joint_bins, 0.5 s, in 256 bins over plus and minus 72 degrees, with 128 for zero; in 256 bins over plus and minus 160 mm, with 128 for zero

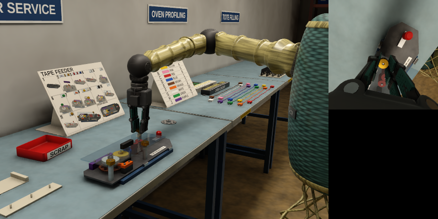R joints 100 56 75 114 92 82 -13, 676 -252 92, 0 0 -100, -94 34 0, 22. Torso joints 619. Base. Camera 550 985 488, 3 -97 -25, -100 -3 2

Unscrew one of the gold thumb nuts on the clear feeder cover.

129 128 128 128 128 128 29 36 126 128 128 128
